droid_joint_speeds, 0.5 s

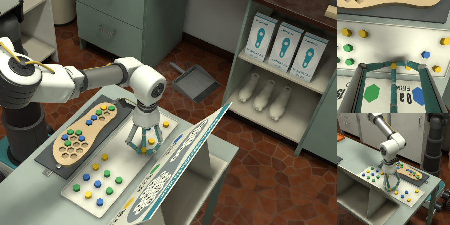R joints 74 18 -107 89 73 -68 12, 555 -4 20, 0 -1 -100, 43 90 0, 17, tips 0 -15 199, 13 8 200, -13 7 200. Torso joints 478. Camera 979 -755 1143, -29 61 -74, 86 51 9

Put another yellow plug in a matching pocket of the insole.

[0.02, 0.02, 0.01, 0.04, 0.01, -0.02, -0.01, 1.00, 0.000, 0.007, -0.005, -0.014, -0.009, -0.007, 0.014, -0.009, -0.007, 0.000]
